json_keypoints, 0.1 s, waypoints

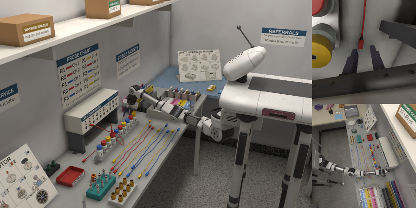R 966 -268 900, 32 -1 -95, 88 36 29, 29. Base. Camera 18 1495 1934, 34 -84 -43, -93 -38 0
{"arm": {"points": [928.3, -267.0, 1013.5, 944.7, -276.9, 892.5, 988.0, -259.0, 906.9]}, "base": [0.0, 0.0, 0.000]}

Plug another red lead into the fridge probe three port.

{"arm": {"points": [928.2, -266.8, 1008.8, 945.0, -277.1, 887.9, 988.2, -259.1, 902.3]}, "base": [-0.3, -0.4, 0.000]}
